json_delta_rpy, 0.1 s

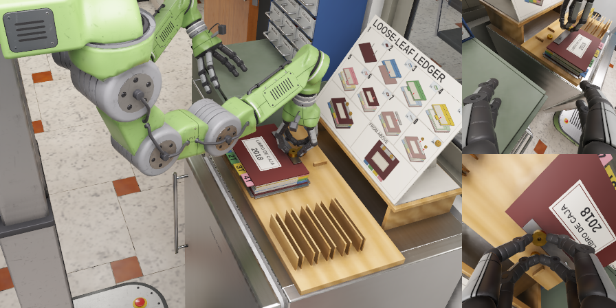R 567 -7 82, -1 0 -100, -76 65 1, 19, tips 19 -16 146, 18 18 146, -18 5 141, -18 -5 142. L 489 300 120, 35 -63 -69, -81 -58 12, 126, tips 18 74 147, 18 -74 147, -18 -74 147, -18 74 147. Base. Camera -52 -977 1015, 31 69 -65, 93 -37 5

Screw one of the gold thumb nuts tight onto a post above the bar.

{"right": {"position": {"x": 1.3, "y": -3.7, "z": 0.8}, "rotation": {"roll": 0.0, "pitch": 0.0, "yaw": -11.9}, "grip": 0.03}}
